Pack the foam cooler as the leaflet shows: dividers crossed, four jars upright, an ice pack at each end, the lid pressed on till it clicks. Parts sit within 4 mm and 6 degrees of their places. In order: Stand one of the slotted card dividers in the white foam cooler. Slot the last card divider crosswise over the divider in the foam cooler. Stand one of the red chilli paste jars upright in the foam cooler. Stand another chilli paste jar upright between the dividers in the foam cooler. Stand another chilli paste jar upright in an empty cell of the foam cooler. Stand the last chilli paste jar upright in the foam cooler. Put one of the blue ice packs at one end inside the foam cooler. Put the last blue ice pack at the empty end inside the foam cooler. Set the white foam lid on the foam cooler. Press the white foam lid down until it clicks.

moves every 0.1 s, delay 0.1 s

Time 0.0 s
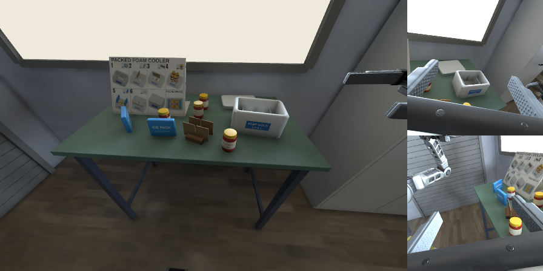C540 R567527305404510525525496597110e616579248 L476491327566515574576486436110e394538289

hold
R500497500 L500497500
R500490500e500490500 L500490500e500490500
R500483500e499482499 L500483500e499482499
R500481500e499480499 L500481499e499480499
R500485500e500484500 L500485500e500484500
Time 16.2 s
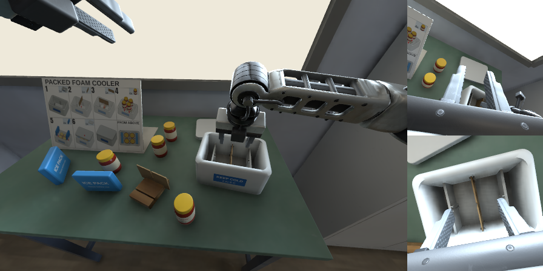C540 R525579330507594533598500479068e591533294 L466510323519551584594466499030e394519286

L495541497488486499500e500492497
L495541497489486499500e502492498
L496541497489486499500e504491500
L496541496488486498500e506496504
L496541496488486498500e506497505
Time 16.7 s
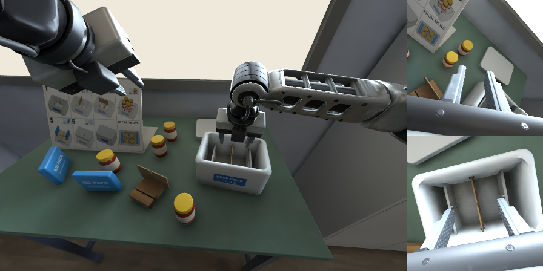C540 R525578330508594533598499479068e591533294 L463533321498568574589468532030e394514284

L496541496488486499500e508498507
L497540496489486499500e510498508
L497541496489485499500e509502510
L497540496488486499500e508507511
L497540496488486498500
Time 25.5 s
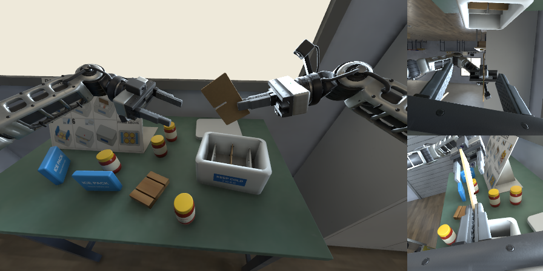C540 R523545329406533510512502599002e617551269 L482552329592535480528480594068e390549283

R507516500497501483500 L475511499512508511500
R506517500497501482500 L475512499512508512500
R505517500498501482500 L475512499512508512500
R505517500498502483500e496485507 L475512499512509512500
R505518500497502483500e495484508 L475512500512509512500
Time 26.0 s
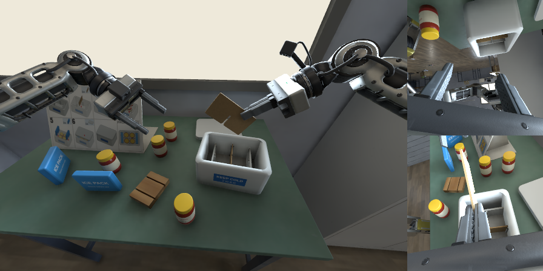C540 R527554329423563511515502599002e616543272 L467558328578559478548467582068e388545282

R505518500497501483500e493487510 L475512500511508512500
R505517500498501483500 L475512500511508511500
R505516499498502483500 L475512500512508511500
R505516499497502483500 L475512500512508512500
R505516500497501483500 L474512500512508512500
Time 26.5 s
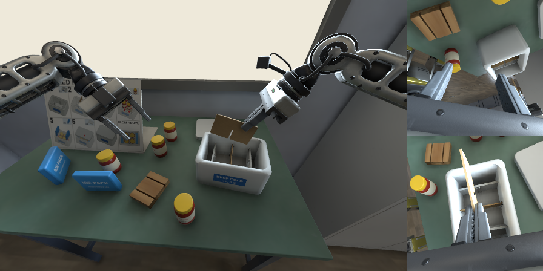C540 R530564328447585509519501598002e612535277 L453565328559579482567464564068e385542279

R504513500498501485500 L474512501512508512500
R503509500499501489500 L475512501511508512500
R502506500499501493500 L475512501511508511500
L475512501512508511500
L475512501512508512500
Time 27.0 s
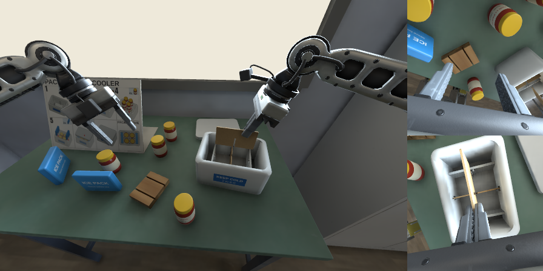C540 R531569329467594507521500598002e607532283 L439572329538592494584468545068e382541274

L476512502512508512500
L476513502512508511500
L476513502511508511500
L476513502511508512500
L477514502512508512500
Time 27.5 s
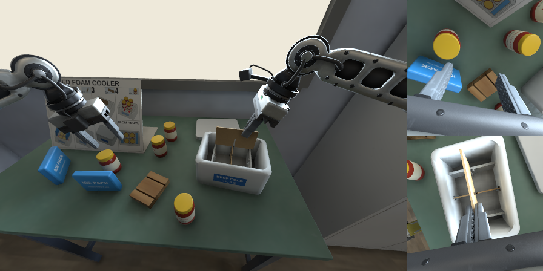C540 R531569329467594507521500598002e607532283 L425579330517598512595481524068e378540265

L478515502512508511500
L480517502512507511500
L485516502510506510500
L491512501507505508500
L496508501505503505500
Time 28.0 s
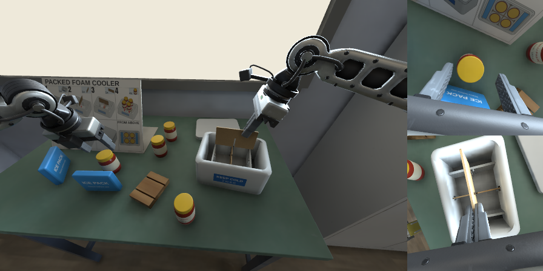C540 R531569328467594507521500598002e607532283 L415587331500595531600498508068e374540255

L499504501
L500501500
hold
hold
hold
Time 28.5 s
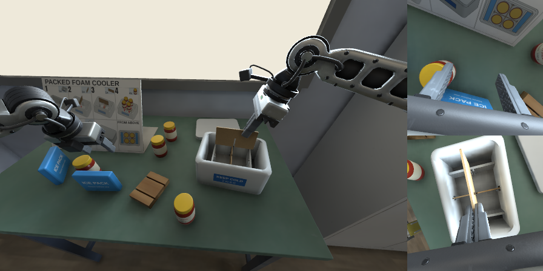C540 R531569328467594507521500598002e607532283 L414589331498594534600500507068e374540254

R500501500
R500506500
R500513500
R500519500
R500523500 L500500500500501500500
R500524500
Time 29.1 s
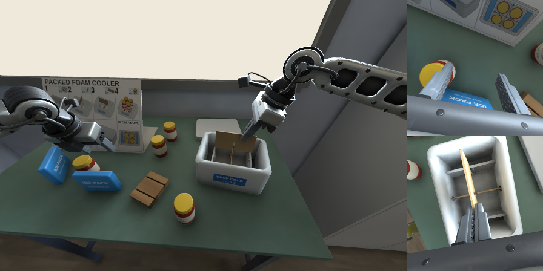C540 R531574328467594507521500598002e607534283 L414589331498594534600500507068e374540254

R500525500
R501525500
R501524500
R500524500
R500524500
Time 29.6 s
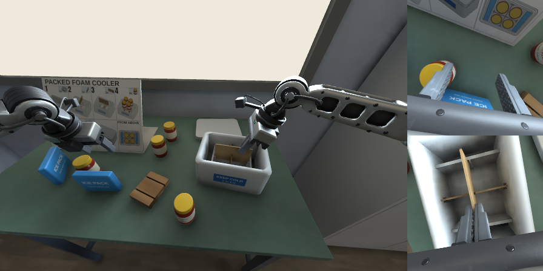C540 R531588328467594507521500598002e608540282 L414589331498594534600500506068e374540254

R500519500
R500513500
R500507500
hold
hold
